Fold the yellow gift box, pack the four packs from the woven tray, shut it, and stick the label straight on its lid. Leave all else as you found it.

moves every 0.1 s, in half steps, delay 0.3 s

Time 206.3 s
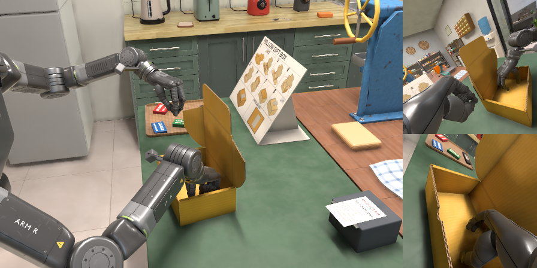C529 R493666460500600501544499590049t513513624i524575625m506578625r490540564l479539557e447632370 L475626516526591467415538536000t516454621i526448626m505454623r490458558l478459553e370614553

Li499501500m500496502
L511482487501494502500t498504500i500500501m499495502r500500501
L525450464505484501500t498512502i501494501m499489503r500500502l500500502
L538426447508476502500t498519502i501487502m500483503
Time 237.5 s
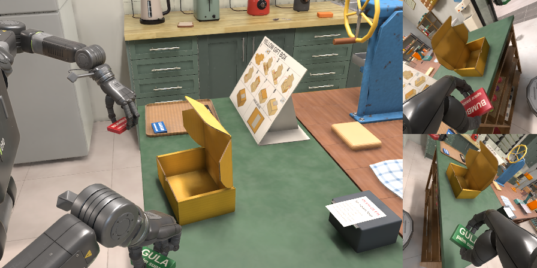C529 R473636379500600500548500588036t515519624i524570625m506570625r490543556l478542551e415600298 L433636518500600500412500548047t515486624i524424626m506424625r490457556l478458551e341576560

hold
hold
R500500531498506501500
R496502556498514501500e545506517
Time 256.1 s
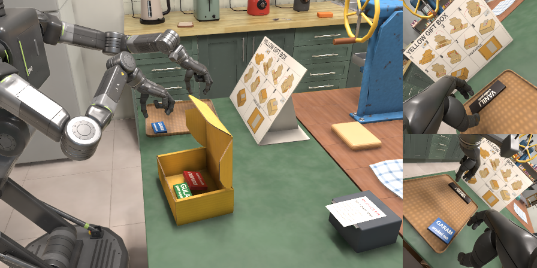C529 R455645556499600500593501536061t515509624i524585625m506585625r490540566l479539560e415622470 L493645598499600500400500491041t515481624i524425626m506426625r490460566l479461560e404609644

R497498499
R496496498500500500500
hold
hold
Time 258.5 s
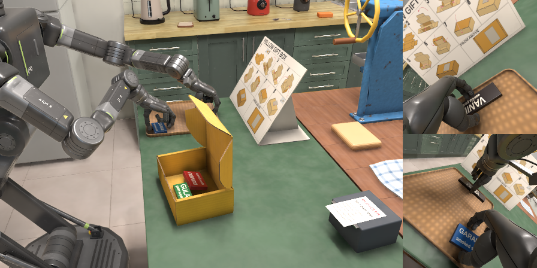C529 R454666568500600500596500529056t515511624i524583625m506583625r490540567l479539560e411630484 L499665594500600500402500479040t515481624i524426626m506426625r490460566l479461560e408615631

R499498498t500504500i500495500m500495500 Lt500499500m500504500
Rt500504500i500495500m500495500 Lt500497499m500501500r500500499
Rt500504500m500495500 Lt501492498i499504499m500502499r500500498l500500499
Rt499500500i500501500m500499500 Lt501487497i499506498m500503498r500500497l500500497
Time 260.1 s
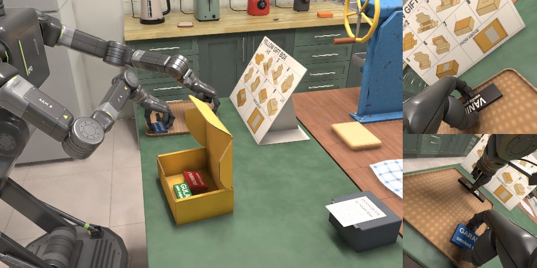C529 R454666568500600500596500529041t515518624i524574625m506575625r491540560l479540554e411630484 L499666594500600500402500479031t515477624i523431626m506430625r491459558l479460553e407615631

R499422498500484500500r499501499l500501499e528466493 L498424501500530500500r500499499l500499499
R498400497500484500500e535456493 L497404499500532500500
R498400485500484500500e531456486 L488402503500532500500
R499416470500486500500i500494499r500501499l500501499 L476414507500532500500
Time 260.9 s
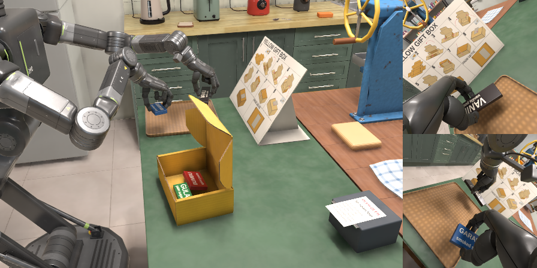C529 R454643565500600500590500543042t515518624i524575626m507575625r490542557l479541551e419620480 L497643595500600500401500511031t515477624i523431626m506430625r490458556l478458551e407606640

R504496389501486502500 L401494545498530501500
R504494389501486502500 L401494545498532501500
R504494389500484500500 L399496546501532502500
R504496389500484500500 L401496545501532502500
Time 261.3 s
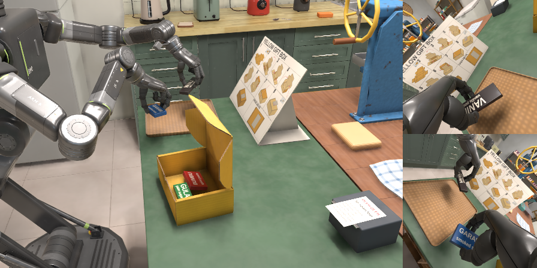C529 R455638545500600500585500553042t515518624i524574626m507575625r490542556l478541551e415618460 L481637603500600501406500534031t515477624i523431626m506430625r490458556l478458551e396604656

R504496389500486500500 L402496547499532503500
R504496389500486500500 L407496543498530501500
R504494389498484501500e435456422 L439498527498518501500
R505494388498484501500e439450432
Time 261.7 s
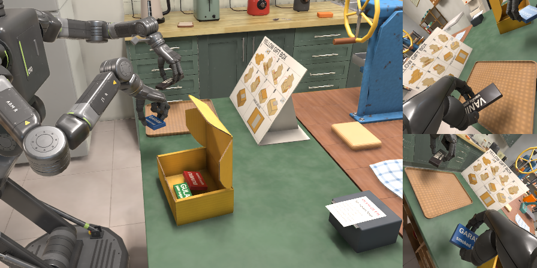C529 R456637522500600501578500563042t515518624i524574626m507575625r490542556l478541551e404613439 L460636612501600501416500555031t515477624i523431626m506430625r490458556l478458551e377600670

R505496388500486500500t502512498r500501500
R505498395500486500500 L502500499
R502496433
hold
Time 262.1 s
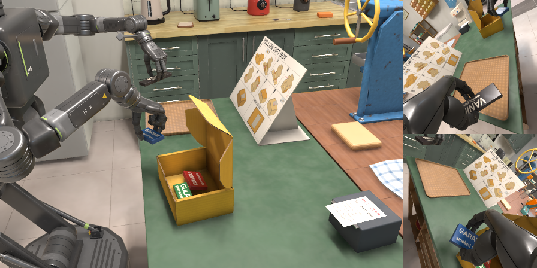C529 R456636499500600500571500571042t515518624i524574626m507575625r490542556l478541551e390604423 L448636619501600500425500566031t515477624i523431626m506430625r490458556l478458551e365595676

hold
hold
hold
hold
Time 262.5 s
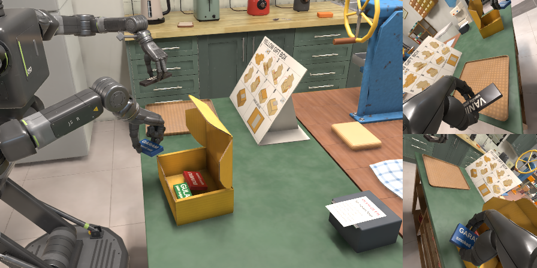C529 R457636484500600500566499575041t516518624i524574626m507575625r490543556l478541551e382599417 L448636618500600500425500566031t515477624i523431626m506430625r490458556l478458551e365596676

L500498500
R498500501 L500500500
hold
hold
L498498501
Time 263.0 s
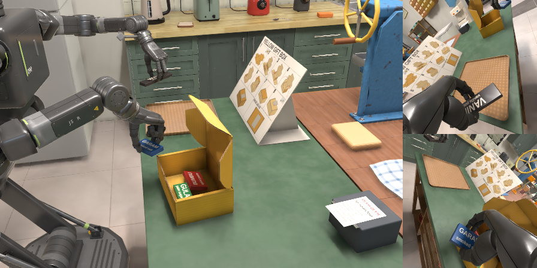C529 R457636484500600500566500575041t516518624i524574626m507575625r490543556l478541551e382599417 L448636619500600500425500566031t515477624i523431626m506430625r490458556l478458551e365596676

hold
B500498500
B500493501
B501486503
B502478505
B503471506
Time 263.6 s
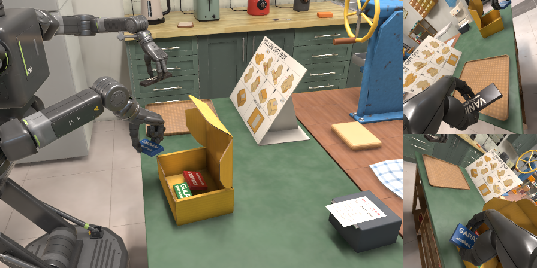C529 R457636484500600500566500575041t516518624i524574626m507575625r490543556l478541551e383599417 L448636619500600500425500566031t515477624i523431626m506430625r490458556l478458551e365596676

B503463507
B503457508
B504451509
B504448510
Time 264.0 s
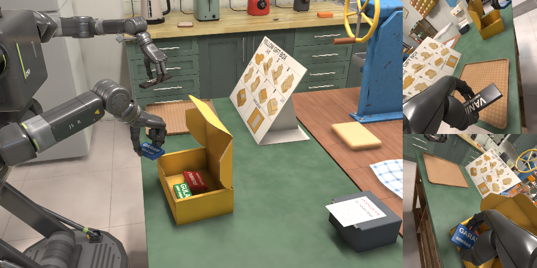C529 R459636477500600500565500576041t516518624i524574626m507575625r490543556l478541551e385599408 L448636612500600500424500565031t515477624i523431626m506430625r490458556l478458551e365596668

B505443511
B505440512
B505436512
Rt500511498m499495499 B505435512
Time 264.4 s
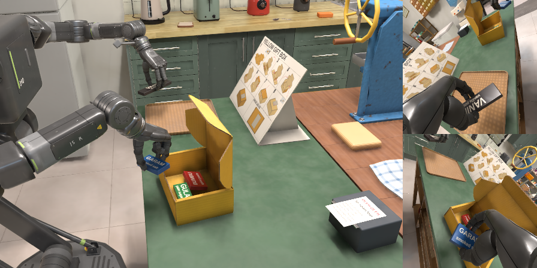C529 R464636460500600500563500578041t516518624i524574626m507575625r490543556l478541551e392599389 L449636594500600500422500563031t515477624i523431626m506430625r490458556l478458551e365596648

B506434513
B506433513
B506434513
B505435512
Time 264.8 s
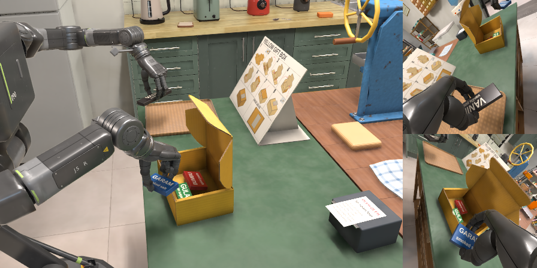C529 R471636437500600500560500580041t516518624i524574626m506575625r490543556l478541551e402599364 L452636571500600500420500560031t515477624i523431626m506430625r490458556l478458551e365596622

B505438512
B505442511
B505446511
B504452509
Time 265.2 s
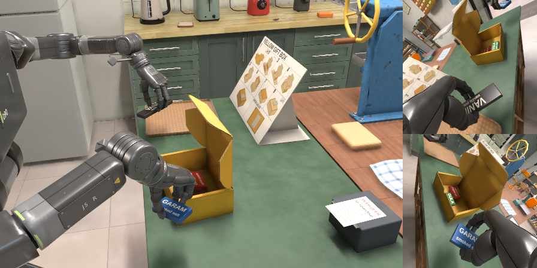C529 R480636414500600500557500582042t515518624i524574626m506575625r490543556l478541551e414599338 L455636546500600500418500557031t515477624i523431626m506430625r490458556l478458551e367596594

B503456508
B503462507
B502470506
B502476505
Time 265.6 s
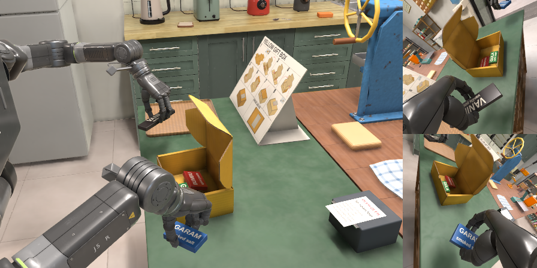C529 R488636394500600500555500584042t515518624i524574626m506575625r490543556l478541551e424599317 L459636526500600500416500554031t515477624i523431626m506430625r490458556l478458551e369596571

B501484503
Lt500490498i500506498m499505498r500499500 B501492502
hold
hold
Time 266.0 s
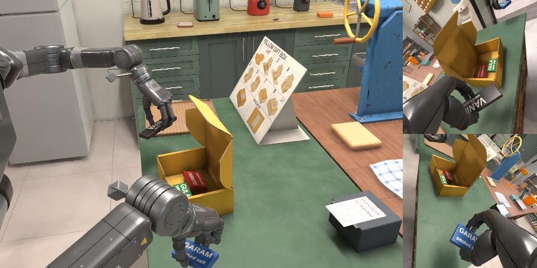C529 R492636383500600500553500585042t515518624i524574626m506575625r490543556l478541551e430599305 L461636514500600500415500552031t515477624i523431626m506430625r490458556l478458551e370596558

hold
hold
hold
R493500539502510499500
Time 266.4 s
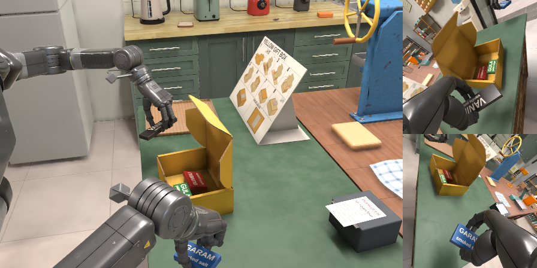C529 R493636382500600500553500585042t515518624i524574626m506575625r490543556l478541551e431599303 L462636513500600500415500552031t515477624i524431625m505431625r490457556l478458551e370596556

R485502584502522496500
R482502606502526496500
R482500606502528496500
R481502602502528496500
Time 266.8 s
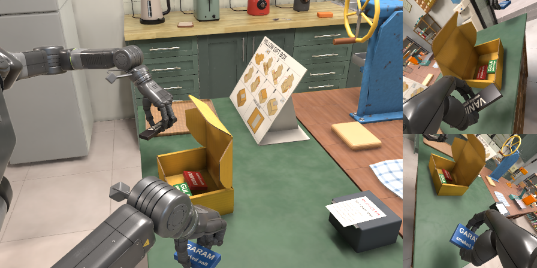C529 R493636385500600500555499584042t515518624i524574626m506575625r490543556l478541551e432600304 L462636513500600500415500552031t515477624i524431625m505431625r490457556l478458551e371596556

R480502600504528495500
R482502599504526495500
R483500601504526495500
R488502600502526496500
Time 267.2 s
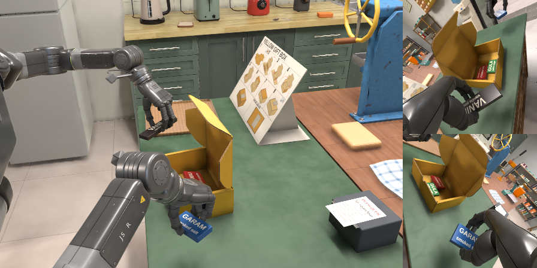C529 R489637407503600502570497571042t515518624i524574626m506575625r490543556l478541551e442610318 L462636513500600500415500552031t515477624i524431625m505431625r490457556l478458551e371596556

R492506600502528496500
R503506598504528495500
R509508597504526495500
R515510596502526496500e512504609
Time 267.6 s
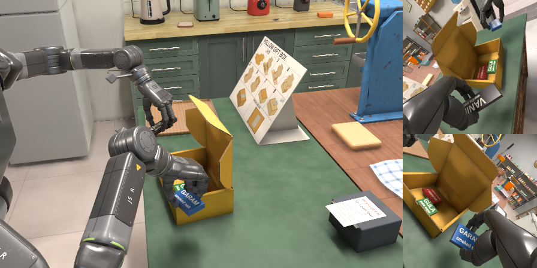C529 R486638429506600503582493556042t515518624i524574626m506575625r490543556l478541551e451618339 L462636513500600500415500552031t515477624i524431625m505431625r490457556l478458551e371596556

R517516588502524496500
R519532563502516496500
R520554537502508496500
R521570516
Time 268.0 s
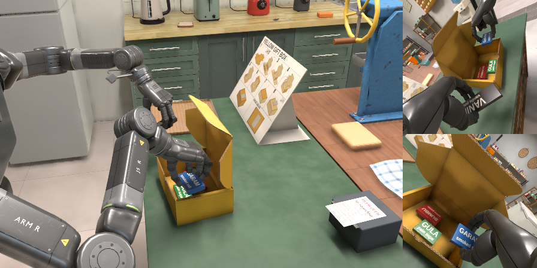C529 R489640450509599504592490538042t515518624i524574626m506575625r490543556l478541551e455622364 L462636513500600500415500552031t515477624i524431625m505431625r490457556l478458551e371596556

R519576505
R516568500500500500500
R512558500e491512501
R505542501
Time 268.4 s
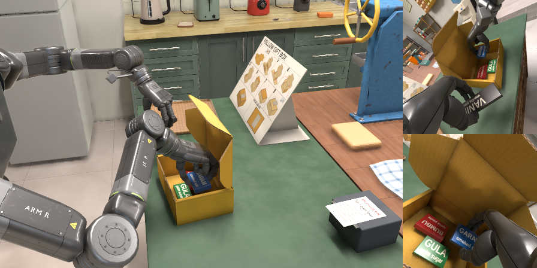C529 R493651461512599504594488531042t515518624i524574626m506575625r490543556l478541551e453625374 L462636513500600500415500552031t515477624i524431625m505431625r490457556l478458551e371596556

R502530499t500508499i499495499m500497500
R498514497t500503500i500498500m500499500
R498502497t501499500i500501500m500501500
Rt501498500i500501500 L499498498
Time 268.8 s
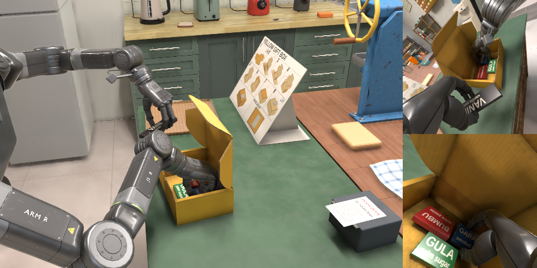C529 R496664461512599503594488531042t515518624i524574626m506575625r490543556l478541551e450628374 L462636513500600500415500552031t515477624i524431625m505431625r490457556l478458551e371596556

Rt500498500i500502500m500501500
Rt500497500i500502500m500502500
Rt500493500i500506500m500506500r500499501l500499501
Rt500492500r500500503l500499503
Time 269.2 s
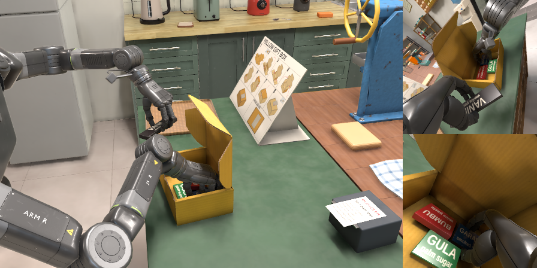C529 R496665461512599504594488531044t515517624i524576626m506576626r490543556l478541551e450629374 L462636513500600500415500552031t515477624i524431625m505431625r490457556l478458551e371596556

Rt500491500m500506499r500499504l500498506
Rt500491500m500505499r500497504l501499505
Rt500491500m500505499r500498505
Rm501505500r500499505l500500502
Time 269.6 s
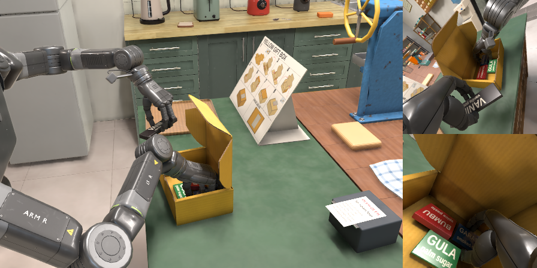C529 R496665461512599504594488531050t515515624i524581626m506580626r490542557l478541552e450629374 L462636513500600500415500552031t515477624i524431625m505431625r490457556l478458551e371596556

Rl500500502
Rt501493501
R501502497r500500501l500500502
hold
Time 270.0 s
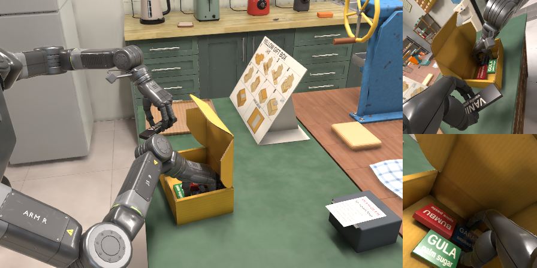C529 R496665461512599504594488531057t515511624i524582626m506583625r490540563l479539557e450629374 L462636513500600500415500552031t515477624i524431625m505431625r490457556l478458551e371596556

R500500496502500499500t500498500m500501500
R498484497504494495500t500503500i500498500m499499500l501500500
R497462495509488492500t500508499i499496499m499496499r500500498l501500498 L500498493500498500500
R485432490513484490500t500512499i499495499m500494499r500500497 L507500468501484502500
R472414484513484490500t500500499i500502500m500500501r500500501l500500501e514484457 L514504441501470502500
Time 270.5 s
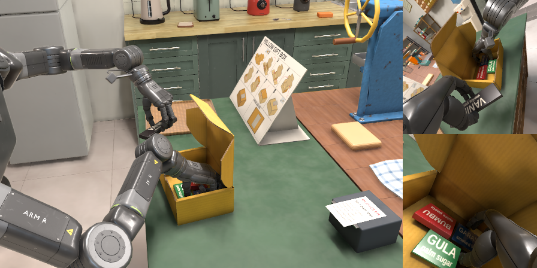C529 R496665461512599504594488531060t515508625i524582626m507584625r490540566l478539560e450629374 L462636513500600500415500552031t515477624i524431625m505431625r490457556l478458551e371596556

R464406479513484490500t500496500m500502501e515480454 L520506428501462502500
R468412470513484490500 L524504427501460502500
R478430448513484490500t500496501i500503500m500503500 L528502430501460502500
R489454423513484490500t500497500 L529502432501462502500
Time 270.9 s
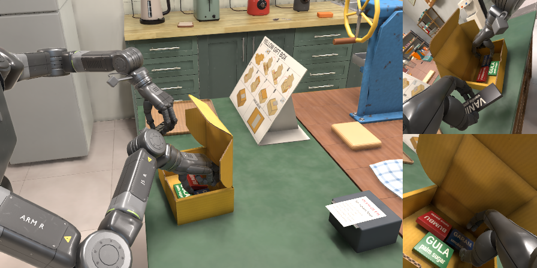C529 R493653460517598513590479539048t515517624i523579625m506580625r490540564l479539558e451627366 L463637508499600500409499542031t515477624i524431625m505431625r490457556l478458551e374598555

R498466403514484492500 L533502429501462502500
R501474404512484493500e471474377 L531502435501464502500
R502484436 L519500458500476500500
R498492478
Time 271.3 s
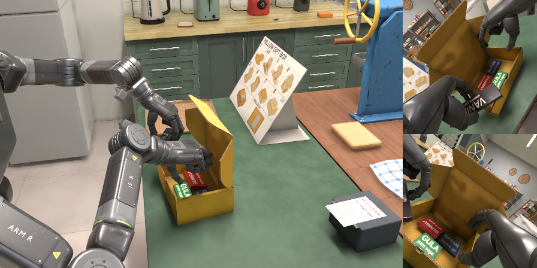C529 R489638450523594524583468546059t515510625i524584625m506584625r490540566l479539560e451624351 L469639493497600500401497515031t515477624i524431625m505431625r490457556l478458551e389605548

R497496502500500500500
hold
hold
hold
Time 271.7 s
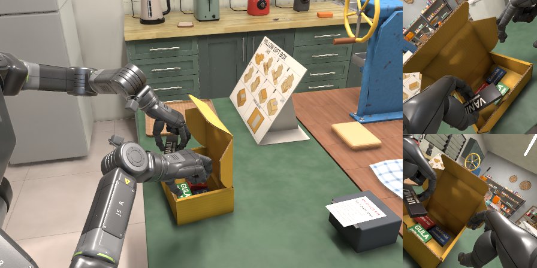C529 R489635437524592531578463550060t515509624i524584625m506585625r490540566l479539560e447620334 L474639484497600500400497498031t515477624i524431625m505431625r490457556l478458551e399610541

R500500496
hold
R499498498 L499498498
hold
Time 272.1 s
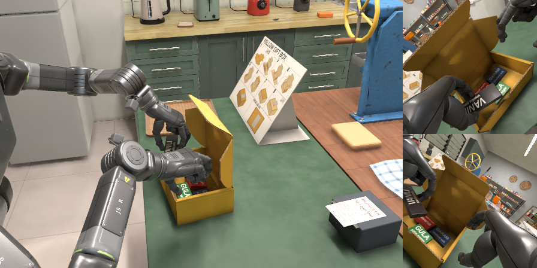C529 R489635437524592531578463550060t515509624i524584625m506585625r490540566l479539560e447620334 L473639484497600499400497498031t515477624i524431625m505431625r490457556l478458551e399610541

Lt501489498m501504499
R499498498
R499492475502496496500 L505498485501492502500
R500482437508490493500 L520502463499476503500
R499480428509488492500 L528504441499466503500
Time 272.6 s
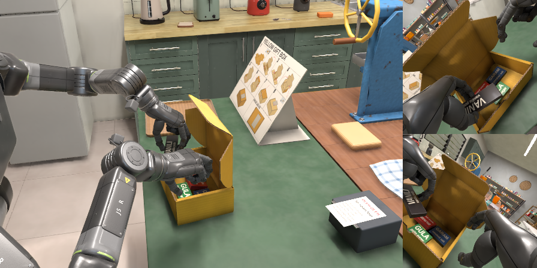C529 R489635437524592531578463550060t515509624i524584625m506585625r490540566l479539560e447620334 L474639484497600499400497498031t515477624i524431625m506431625r490457556l478458551e399610541

R500488456 L529508436501462502500
L521522450501470502500
L510548473501482502500
L498568492501494502500e493524488
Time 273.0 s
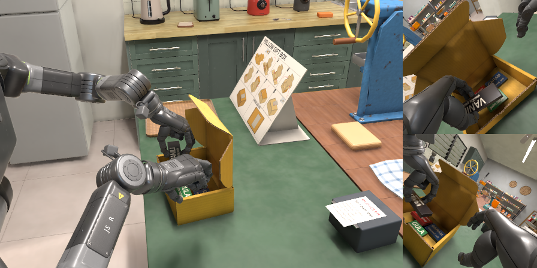C529 R490632427526590536573457553060t515509624i524584625m506585625r490540566l479539560e441616322 L478640476495600498402495480031t515477624i524431625m507431625r490457556l478458551e407612534

L490576499498500501500
L488566500
L493552500
L501532502502500496500
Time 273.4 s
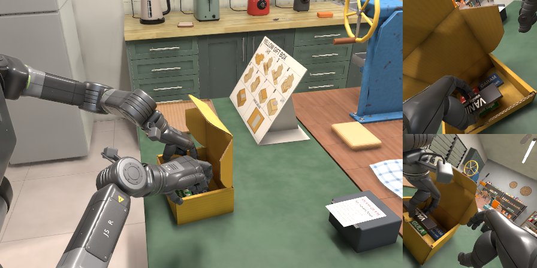C529 R490632427526590536573457553060t515509624i524584625m506585625r490540566l479539560e441616320 L480651470494600498405493469031t515477624i524431625m507431625r490457556l478458551e413617525

L509512504t502489498m499505498
L519502505501500495500
L525498506501500495500
L529498506502500492500
